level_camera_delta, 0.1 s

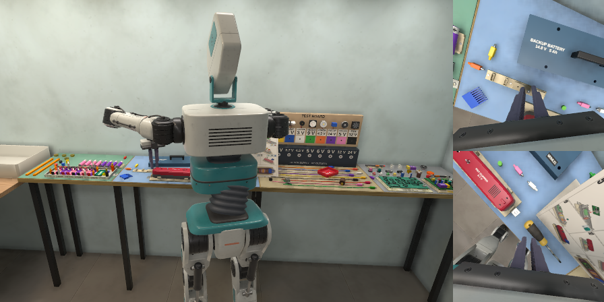R -48 613 1402, 0 100 0, 78 0 63, 12. L -402 679 1514, 0 100 0, 88 0 47, 18. Base. Camera 712, 1 35 94, 100 -2 0

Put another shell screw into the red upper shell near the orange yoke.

R500500500 L500507500500500500500 B500500500
